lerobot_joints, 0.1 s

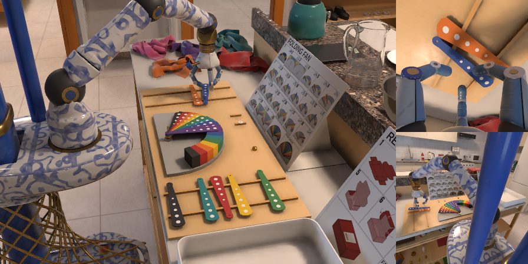R joints -18 50 24 74 -22 60 -44, 544 304 848, 1 -1 -100, 0 100 -1, 43, tips 0 -29 132, 26 15 132, -25 15 132. Torso joints 482. Base. Camera 216 -1170 1573, 16 84 -52, 98 -20 -2
{"j1.pos": -18.5, "j2.pos": 50.4, "j3.pos": 24.1, "j4.pos": 73.8, "j5.pos": -22.3, "j6.pos": 59.9, "j7.pos": -44.4, "grip.pos": 30, "thumb_x.pos": 0.0, "thumb_y.pos": -29.0, "thumb_z.pos": 132.2, "index_x.pos": 25.7, "index_y.pos": 14.7, "index_z.pos": 132.3, "middle_x.pos": -25.1, "middle_y.pos": 14.8, "middle_z.pos": 132.3, "t1.pos": 482.3, "forward.pos": 0.0, "left.pos": 0.0, "turn_left.pos": 0.0}

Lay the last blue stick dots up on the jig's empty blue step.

{"j1.pos": -16.3, "j2.pos": 51.7, "j3.pos": 27.9, "j4.pos": 72.7, "j5.pos": -25.3, "j6.pos": 61.7, "j7.pos": -60.6, "grip.pos": 30, "thumb_x.pos": 0.0, "thumb_y.pos": -29.0, "thumb_z.pos": 132.2, "index_x.pos": 25.8, "index_y.pos": 14.8, "index_z.pos": 132.2, "middle_x.pos": -25.0, "middle_y.pos": 14.7, "middle_z.pos": 132.3, "t1.pos": 482.3, "forward.pos": 0.2, "left.pos": -0.1, "turn_left.pos": 0.0}
